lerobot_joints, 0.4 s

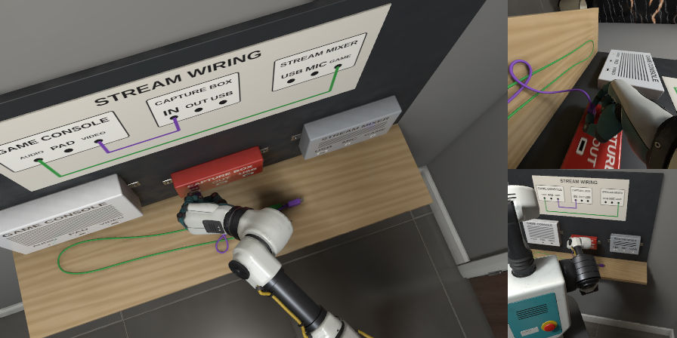R joints 30 11 77 31 -51 -89, 676 -301 967, 69 -37 -62, 46 89 -2, 8, tips 19 30 107, 18 61 109, 6 46 63, -11 43 55, -22 42 50. Torso joints 434. Base. Camera 419 -185 2037, 19 -22 -96, -76 -65 0
{"j1.pos": 30.5, "j2.pos": 11.5, "j3.pos": 76.6, "j4.pos": 31.3, "j5.pos": -50.8, "j6.pos": -88.8, "grip.pos": 8, "thumb_x.pos": 18.8, "thumb_y.pos": 30.4, "thumb_z.pos": 107.1, "index_x.pos": 17.7, "index_y.pos": 61.4, "index_z.pos": 109.2, "middle_x.pos": 6.2, "middle_y.pos": 45.7, "middle_z.pos": 62.7, "ring_x.pos": -10.6, "ring_y.pos": 43.3, "ring_z.pos": 55.5, "little_x.pos": -22.0, "little_y.pos": 41.7, "little_z.pos": 50.3, "t1.pos": 433.8, "forward.pos": 0.0, "left.pos": 0.0, "turn_left.pos": 0.0}

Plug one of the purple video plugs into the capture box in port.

{"j1.pos": 30.6, "j2.pos": 12.7, "j3.pos": 75.0, "j4.pos": 34.8, "j5.pos": -46.6, "j6.pos": -91.4, "grip.pos": 0, "thumb_x.pos": 18.3, "thumb_y.pos": 48.9, "thumb_z.pos": 95.3, "index_x.pos": 23.3, "index_y.pos": 38.0, "index_z.pos": 94.0, "middle_x.pos": 6.3, "middle_y.pos": 45.6, "middle_z.pos": 62.8, "ring_x.pos": -10.1, "ring_y.pos": 43.4, "ring_z.pos": 55.5, "little_x.pos": -21.5, "little_y.pos": 41.7, "little_z.pos": 50.4, "t1.pos": 433.8, "forward.pos": 0.0, "left.pos": 0.0, "turn_left.pos": 0.0}
